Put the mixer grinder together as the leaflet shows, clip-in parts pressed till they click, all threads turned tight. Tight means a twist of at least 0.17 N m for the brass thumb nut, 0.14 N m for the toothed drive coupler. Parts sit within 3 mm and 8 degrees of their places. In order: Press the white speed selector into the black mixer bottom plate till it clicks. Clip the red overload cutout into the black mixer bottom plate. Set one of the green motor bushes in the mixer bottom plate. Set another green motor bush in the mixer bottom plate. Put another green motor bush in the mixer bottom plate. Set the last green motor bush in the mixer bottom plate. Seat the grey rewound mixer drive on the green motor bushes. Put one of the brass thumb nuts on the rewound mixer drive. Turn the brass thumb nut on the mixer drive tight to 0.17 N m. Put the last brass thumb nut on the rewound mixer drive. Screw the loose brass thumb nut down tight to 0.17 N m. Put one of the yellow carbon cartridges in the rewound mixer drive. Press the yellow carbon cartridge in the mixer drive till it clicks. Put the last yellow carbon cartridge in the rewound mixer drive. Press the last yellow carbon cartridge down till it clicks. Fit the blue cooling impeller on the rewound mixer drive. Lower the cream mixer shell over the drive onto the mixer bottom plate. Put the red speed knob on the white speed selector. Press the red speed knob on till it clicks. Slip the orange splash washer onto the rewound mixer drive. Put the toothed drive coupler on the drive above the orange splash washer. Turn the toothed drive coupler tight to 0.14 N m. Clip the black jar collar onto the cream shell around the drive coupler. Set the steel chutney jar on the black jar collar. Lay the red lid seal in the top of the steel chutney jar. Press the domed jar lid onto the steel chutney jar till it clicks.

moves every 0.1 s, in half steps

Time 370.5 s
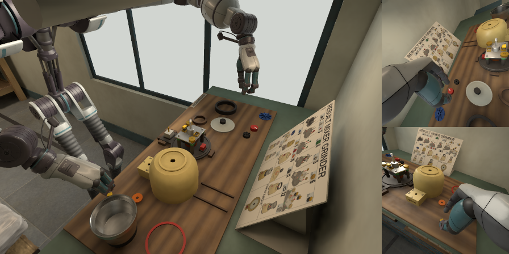C538 R429634351508596528595501468014t521534653i523582655m508554593e295540319 L553605453500600501472499596027t521466653i534419655m509418654e487529570

R508488507468432507500
R509486508467430502500
R509486508467430498500
R508488507474446497500e524482495
R505496503485472498500e515488497
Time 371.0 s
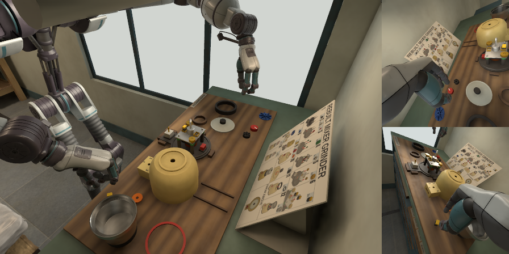C538 R431631351498600502597501524014t521534653i523582655m508554593e303536317 L553605453500600501472499596027t521466653i534419655m509418654e487529571

hold
R500502500500498500500
R498500499
hold
hold
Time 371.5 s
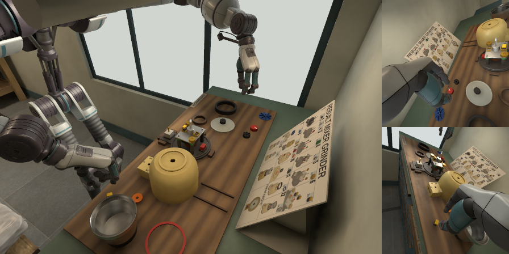C538 R431631351499600500596501528014t521534653i523582655m508554593e304535317 L553605453500600501472499596027t521466653i534419655m509418654e487529570

R498532499500498500500t500499500i499501500
R497560498500494500500
R497574498
R499560497
R498544499
